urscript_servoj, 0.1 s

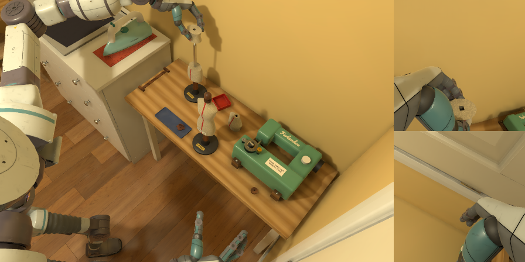R joints 26 17 -9 136 19 -31 95, 641 -82 1022, 50 86 12, 86 -50 1, 119, tips 21 -14 152, 30 130 154, 6 130 155. L joints 105 104 -66 102 -78 45 -131, 633 663 1146, 40 -54 -74, -80 -60 1, 38, tips 22 -27 153, 34 -86 155, 9 -86 154. Torso joints 396. Base. Camera 544 -291 1930, 6 52 -85, 99 -10 0
servoj([0.4595, 0.2953, -0.1580, 2.3651, 0.3337, -0.5433, 1.6524]) # right
rq_move(0) # right
set_thumb([0.021, -0.014, 0.152]) # right
set_index([0.030, 0.130, 0.154]) # right
set_middle([0.006, 0.130, 0.155]) # right
servoj([1.8402, 1.8074, -1.1604, 1.7755, -1.3644, 0.7849, -2.2879]) # left
rq_move(173) # left
set_thumb([0.022, -0.027, 0.153]) # left
set_index([0.034, -0.086, 0.155]) # left
set_middle([0.009, -0.086, 0.154]) # left
set_torso([0.396])
set_base([0.000, 0.000, 0.0000])

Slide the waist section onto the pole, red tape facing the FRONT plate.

servoj([1.8307, 1.8094, -1.1713, 1.7843, -1.3734, 0.7636, -2.2836]) # left
rq_move(205) # left
set_thumb([0.024, -0.044, 0.150]) # left
set_index([0.033, -0.076, 0.153]) # left
set_middle([0.009, -0.079, 0.152]) # left
set_base([0.000, 0.000, 0.0001])
